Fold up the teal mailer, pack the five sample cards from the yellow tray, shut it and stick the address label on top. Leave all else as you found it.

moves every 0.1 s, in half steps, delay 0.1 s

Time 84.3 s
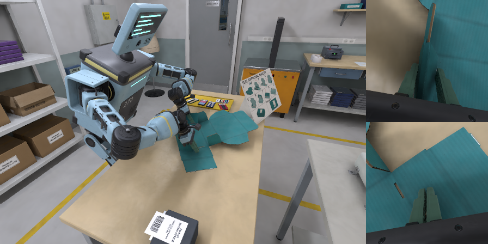C531 R512658443547588489479499402002e443598386 L509654515548588502510497401029e506602587

L506530513507500504490
L507530515509500503490
L508528512507500504490
L508528512507500504490
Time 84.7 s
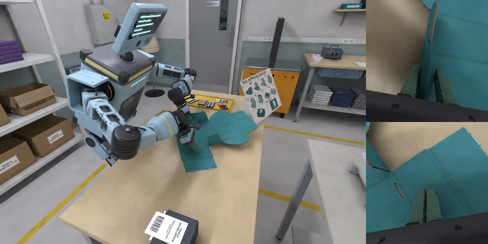C531 R512658443547588489479499402002e443598386 L509655515548588502510497401027e506602587

L508530512507500504490
L507528510507502504490
L507528510506502505490
L507528510505500503490
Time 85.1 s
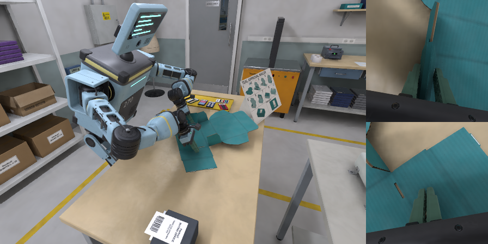C531 R512658443547588489479499402002e443598386 L509655515548588503510498401024e506602587

hold
hold
L509526508506502505500
hold
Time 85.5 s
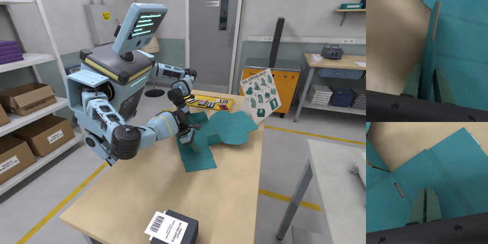C531 R512658443547588489479499402002e443598386 L509655515548588503511497401022e506602587

hold
L509528508506502505507
hold
hold
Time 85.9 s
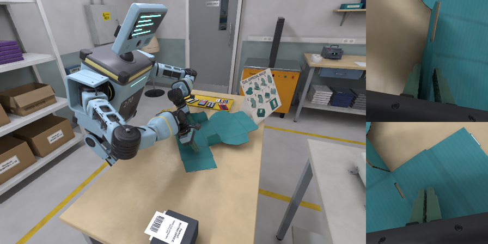C531 R512658443547587489479499402002e443598386 L509655515548588503511498401022e506602587

L507530510505502503507
hold
L507532510506500505507
hold
